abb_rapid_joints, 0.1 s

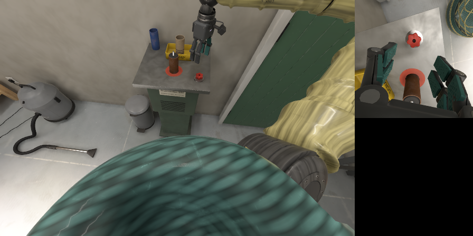R joints 134 67 54 121 106 86 -159, 598 -351 1026, 1 0 -100, -46 89 0, 70. Torso joints 580. Base. Head -23 60. Camera 111 -27 1411, 46 -19 -87, -39 -92 0
MoveAbsJ [134.3,66.7,54.0,121.0,106.5,86.2,-158.7], vmax, fine, tool0;
g_MoveTo 69.7;
Set_torso [579.8];
Set_base [0.0,0.0,0.0];
Set_head [-23.0,60.2];

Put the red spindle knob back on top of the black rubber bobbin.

MoveAbsJ [132.1,68.5,51.8,123.0,102.6,83.9,-159.8], vmax, fine, tool0;
Set_head [-23.0,60.1];
